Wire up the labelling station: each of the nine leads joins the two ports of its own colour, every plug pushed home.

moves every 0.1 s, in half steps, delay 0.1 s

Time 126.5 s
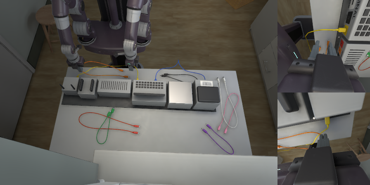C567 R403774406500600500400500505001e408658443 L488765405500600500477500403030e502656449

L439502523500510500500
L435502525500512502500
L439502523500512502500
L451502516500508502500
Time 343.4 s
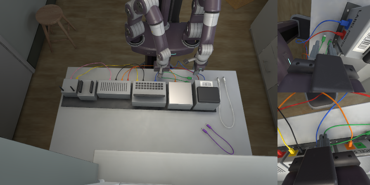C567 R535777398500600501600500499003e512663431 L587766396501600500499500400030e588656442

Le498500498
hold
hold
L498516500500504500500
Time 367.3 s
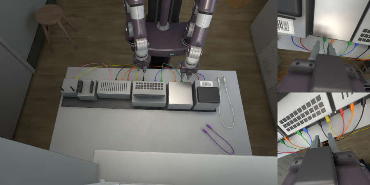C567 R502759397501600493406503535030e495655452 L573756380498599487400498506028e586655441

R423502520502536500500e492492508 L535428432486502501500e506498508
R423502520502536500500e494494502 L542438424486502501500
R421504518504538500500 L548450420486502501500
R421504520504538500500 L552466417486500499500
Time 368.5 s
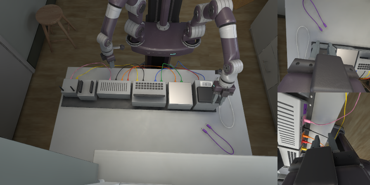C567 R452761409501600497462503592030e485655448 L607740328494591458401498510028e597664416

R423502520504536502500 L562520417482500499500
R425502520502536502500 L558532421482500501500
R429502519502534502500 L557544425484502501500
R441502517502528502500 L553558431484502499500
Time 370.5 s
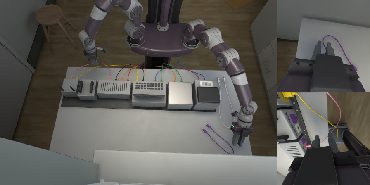C567 R431762414500600500495500600030e474659444 L635776283494575434400500509020e616710384

L490532464504492500500
L495534478
L500528490498498498500
L500520498
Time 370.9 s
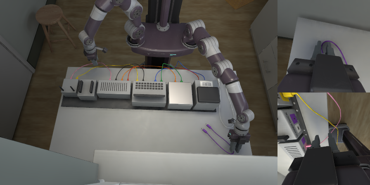C567 R431762414500600500495500600030e474659444 L634784276497577436400500504020e615728379

L500516500
L500514502
L500508502
hold
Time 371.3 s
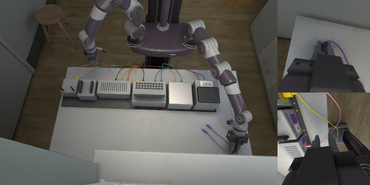C567 R431762414500600500496500600030e474659444 L634786276498576435400500504020e615730378

hold
L500508502502500500480
hold
hold
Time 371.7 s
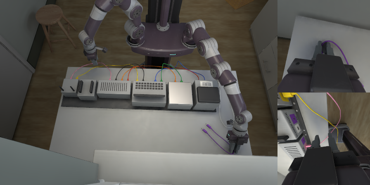C567 R431762414500600500496500600030e474659444 L633786276497576435400500505004e615731378

hold
hold
hold
L504502506502498498500
L502494510506498494500
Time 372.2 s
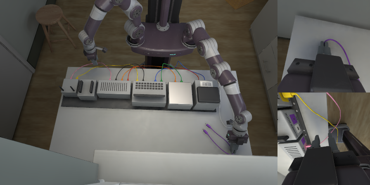C567 R431762414500600500496500600030e474659444 L633786276498576436400501504003e614730378

L499480518508498492500
L493462524508500492500
L487444531508500492500
L484438533510502492500
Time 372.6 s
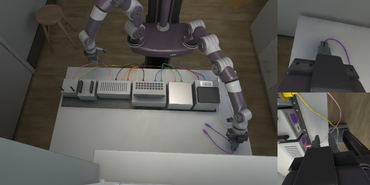C567 R431762414500600500495500600030e474659444 L632780280503580439400507504003e612716380

L480426537510504490500
L476416539507508488500
L470406541505508488500
L466402542505508488500
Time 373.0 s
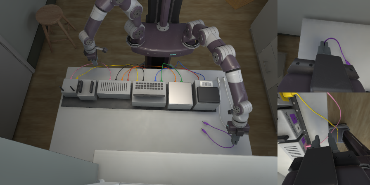C567 R431762414500600500495500600030e474659444 L628765287507582443401514508003e608701384

L464396540501508488500
L462396538499508488500
L460396536498510490500
L457396532494510492500
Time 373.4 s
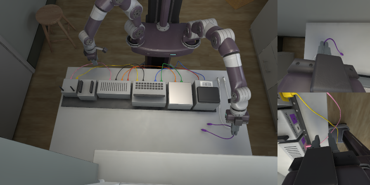C567 R431762414500600500496500600030e474659444 L619741295511580442404524514003e600680396

L457396528492510494500
L457394526490510496500
L457394526488510497500
L455392526486512497500
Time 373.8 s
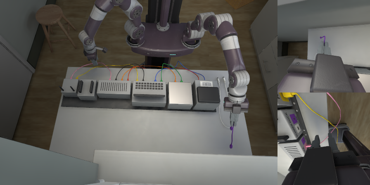C567 R431762414500600500495500600030e474659444 L610719301510575435406529519003e595669408

L455392526486512497500
L453396528486510497500
L449404532486510499500
L446410539488512499500
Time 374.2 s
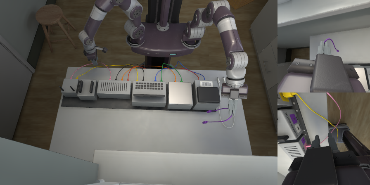C567 R431762414500600500496500600030e474659444 L601699306507568427408533522003e592663416

R500498502 L440420545488512499500
L434430551488512501500
L431446561492514502500
L425458568494516504500
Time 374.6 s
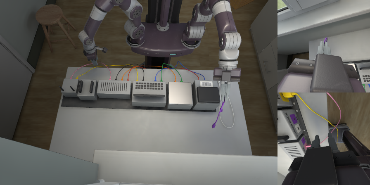C567 R431762414500600500495500600030e474659444 L586682318499561421411536528003e588656433

L419472572496516508500
L415484574498516510500
L416494578502516510500
L414500580505516512500
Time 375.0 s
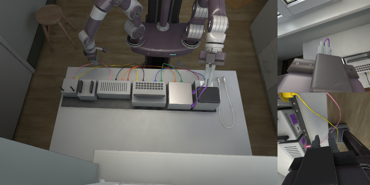C567 R431762414500600500496500600030e474659444 L568678334487559420413532537003e587654448

L412504578507516514500
L412508578509516514500
L410510578511518516500
L410510576513518515500
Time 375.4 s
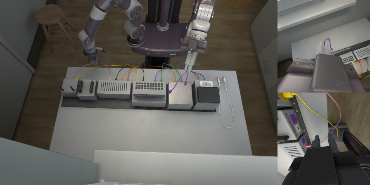C567 R431762414500600500495500600030e474659444 L551678348475560424415523546003e589653456

Re500502500 L410512578513518515500e515494521
L410514578515518515500
L410518578517518515500
L410522576517518515500
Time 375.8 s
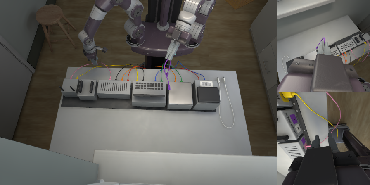C567 R431762414500600500495500600030e474659444 L532681365460563434419509558003e593653461

L412524576519518513500
L414528578520518509500
L421532574518518505500
L427536568516518503500
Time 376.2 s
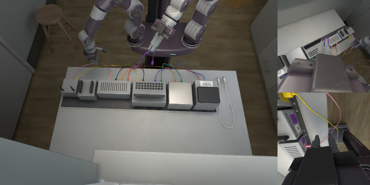C567 R431762414500600500495500600030e474659444 L511687384447568449427495569003e594653459

L435538561514516501500
L443540557514516497500
L452540546512516495500
L462536538508514494500
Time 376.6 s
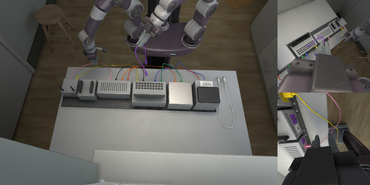C567 R431762414500600500495500600030e474659444 L498695395443573461435489576003e590653455

L471532529506512494500
L479528523504512492500
L487522517500512492500
L491518514498512494500
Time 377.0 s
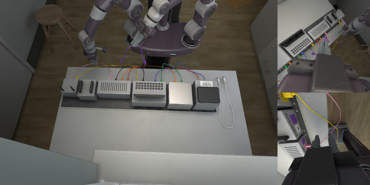C567 R431762414500600500495500600030e474659444 L493701400444576468441491580003e587653453

L494512510496512494500
L496506506496510496500
L500502502498506498500
hold
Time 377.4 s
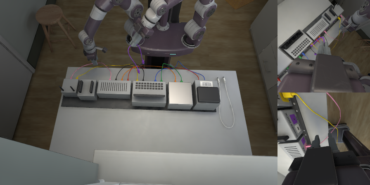C567 R431762414500600500495500600030e474659444 L492704402445578470447495585003e585653452

hold
hold
hold
hold
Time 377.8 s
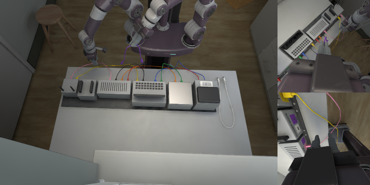C567 R431762414500600500495500600030e474659444 L492704402445578470447495585003e585653452

L504498500
hold
hold
hold
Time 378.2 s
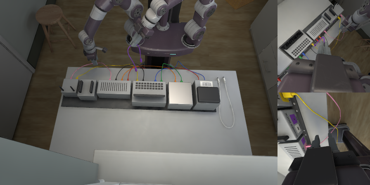C567 R431762414500600500495500600030e474659444 L492704402445578470447495585003e585653452

hold
hold
hold
hold
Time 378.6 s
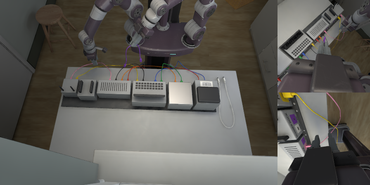C567 R431762414500600500495500600030e474659444 L492704402445578470447495585003e585653452

hold
B500499500
B500492500
B500480500
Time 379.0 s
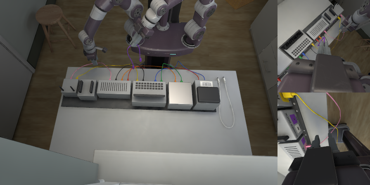C567 R430762414500600500496500600030e473659444 L492703402444577470447495585003e584653452

L496500502 B500466500
B500455500
B500447501
B500441501
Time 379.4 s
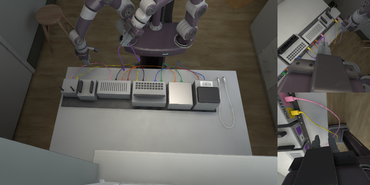C567 R412762415500600500495500600030e455659445 L473704403445578470447495585003e566653453

B500437500
B500436500
B500438500
B500443501
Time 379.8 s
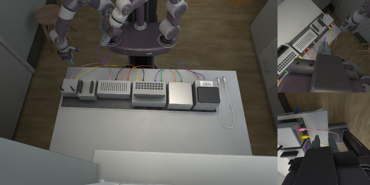C567 R388762416500600500495500600030e435659446 L449704404445578470447495585003e546653454

B500450501
B500460500
B500472500
B500484500
